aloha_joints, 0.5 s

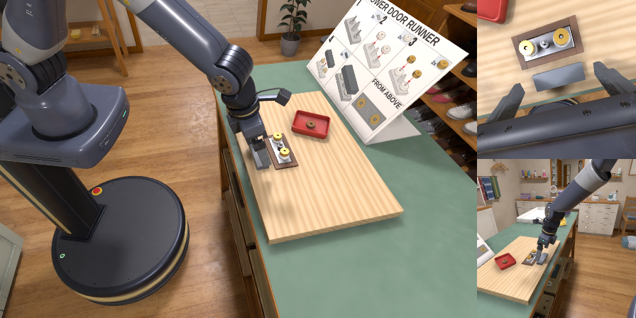R joints 7 42 87 15 35 142, 587 -34 80, 31 11 -95, 33 -94 -1, 110. Torso joints 520. Base. Camera 579 -497 567, -6 64 -77, 99 11 2
[0.129, 0.729, 1.523, 0.269, 0.610, 2.477, 1.00, 0.520, 0.000, 0.000, 0.000]

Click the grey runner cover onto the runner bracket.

[0.128, 0.770, 1.531, 0.288, 0.565, 2.453, 1.00, 0.520, 0.000, 0.000, 0.000]
